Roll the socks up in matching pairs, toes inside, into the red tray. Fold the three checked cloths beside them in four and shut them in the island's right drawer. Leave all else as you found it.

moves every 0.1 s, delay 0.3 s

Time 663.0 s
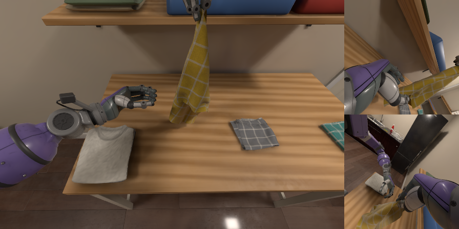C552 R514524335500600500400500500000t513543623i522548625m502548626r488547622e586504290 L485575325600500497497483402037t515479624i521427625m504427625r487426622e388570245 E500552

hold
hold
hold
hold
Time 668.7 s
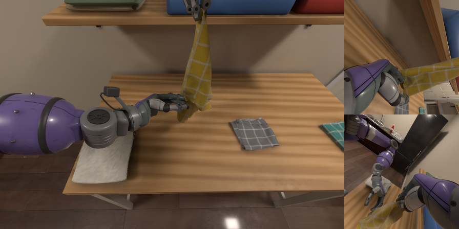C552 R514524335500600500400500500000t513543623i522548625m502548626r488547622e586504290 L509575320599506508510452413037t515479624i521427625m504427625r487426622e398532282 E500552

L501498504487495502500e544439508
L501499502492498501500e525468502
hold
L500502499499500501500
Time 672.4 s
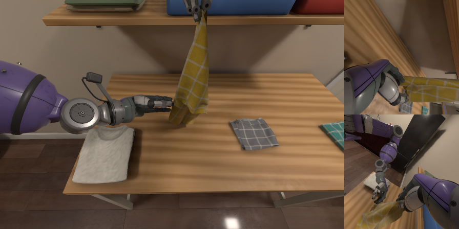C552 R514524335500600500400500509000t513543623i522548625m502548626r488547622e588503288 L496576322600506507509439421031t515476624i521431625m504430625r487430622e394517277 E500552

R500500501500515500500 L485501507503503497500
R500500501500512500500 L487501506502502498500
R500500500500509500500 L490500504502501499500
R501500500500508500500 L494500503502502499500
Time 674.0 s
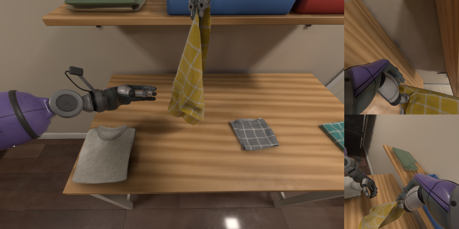C552 R514525336500600500442500581000t513543623i522549625m502548626r488547622e592491279 L484577335600500500500446416031t515476624i521431625m504430625r487430622e386549262 E500552

hold
hold
hold
hold
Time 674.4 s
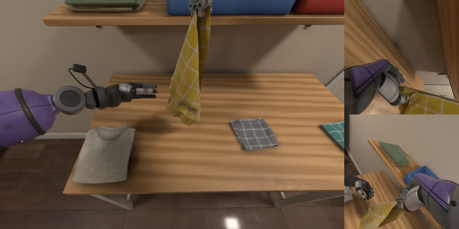C552 R514525336500600500458500591000t513543623i522549625m502548626r488547622e590490280 L484578337600500500500446416031t515476624i521431625m504430625r487430622e387550263 E500552

hold
hold
hold
hold
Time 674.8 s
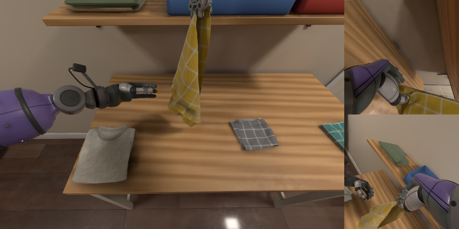C552 R514525336500600500457500590000t513543623i522549625m502548626r488547622e590490280 L484578338600500500500446416031t515476624i521431625m504430625r487430622e387550263 E500552

hold
hold
hold
hold
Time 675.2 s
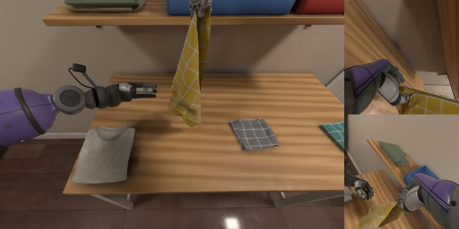C552 R514525336500600500457500590000t513543623i522549625m502548626r488547622e590490280 L484578338600500500500446416031t515476624i521431625m504430625r487430622e386550263 E500552

hold
hold
hold
hold
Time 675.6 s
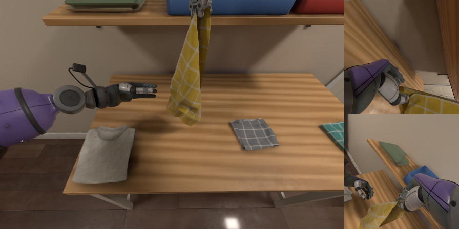C552 R514525336500600500457500590000t513543623i522549625m502548626r488547622e590490280 L484578338600500500500446416031t515476624i521431625m504430625r487430622e386550263 E500552

hold
hold
hold
hold
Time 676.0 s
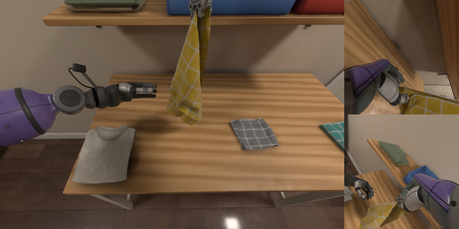C552 R514525336500600500457500590000t513543623i522549625m502548626r488547622e590490280 L484578338600500500500446416031t515476624i521431625m504430625r487430622e386550263 E500552

hold
hold
hold
hold
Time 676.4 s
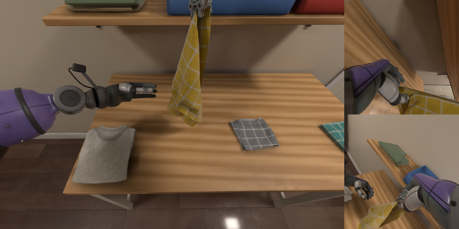C552 R514525336500600500457500590000t513543623i522549625m502548626r488547622e590490280 L484578338600500500500446416031t515476624i521431625m504430625r487430622e386550263 E500552

hold
hold
L501500500499500500500
L506501498495499500500
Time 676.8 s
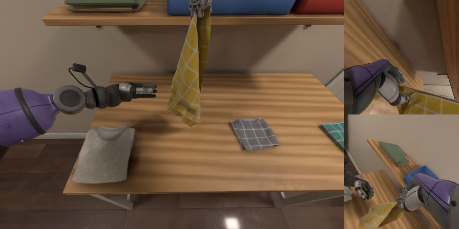C552 R514525336500600500457500590000t513543623i522549625m502548626r488547622e590490280 L484578338600500500500446416031t515476624i521431625m504430625r487430622e386550263 E500552

L511500497491497500500
L511500497490496500500
L509499496490497499500e504474514
L509501496491498500500e503498505
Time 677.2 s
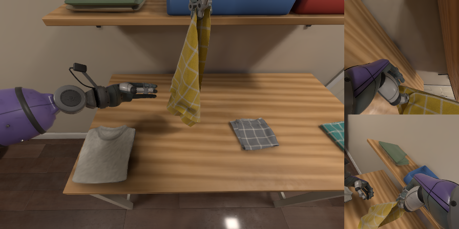C552 R514525336500600500457500590000t513543623i522549625m502548626r488547622e590490280 L486578337600500501501442419031t515476624i521431625m504430625r487430622e387545266 E500552

L510502497489497500500e502514500
L511500498490496500500e504516501
L513500499493497500500
L513499501
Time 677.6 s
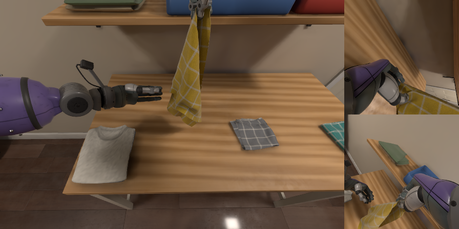C552 R514524336500600500457500590000t513543623i522549625m502548626r488547622e590490280 L490578336600500505504431427031t515476624i521431625m504430625r487430622e388540270 E500552

L513500501
L512500501
L513500501
L511500502
